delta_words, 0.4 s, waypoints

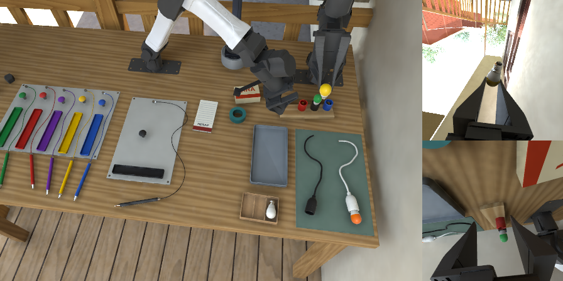R 194 852 658, 61 79 -3, 4 1 100, 68. L 248 585 503, -23 -9 -97, 97 -11 -22, 25. Camera 897, -3 85 52, 100 3 0

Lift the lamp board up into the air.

R right 21 down 37 away 1 ccw 2 L tipaway 0 close 2
